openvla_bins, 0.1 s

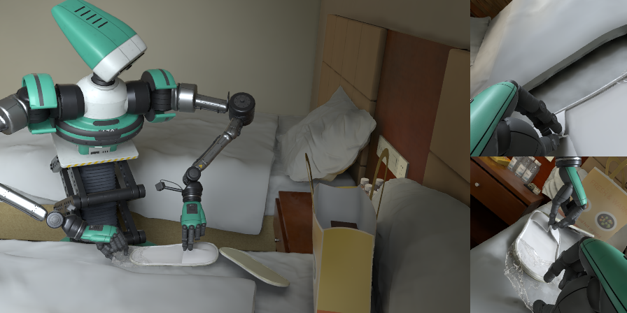R -360 304 1458, 36 85 37, 92 -39 0, 14, tips 15 27 124, 15 67 126, 6 44 75, -10 40 67, -22 39 59. L -150 282 1487, -4 96 27, -14 -27 95, 0, tips 13 -40 124, 23 -52 126, 6 -54 125, -10 -43 56, -22 -42 51. Camera 819, 5 -94 -34

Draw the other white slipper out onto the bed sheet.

128 128 128 128 128 132 43 128 130 129 128 126 128 128 128 128 128 128 128 128 128 128 128 128 128 128 128 128 0 128 128 128 128 128 128 128 128 128 128 128 128 128 128 128
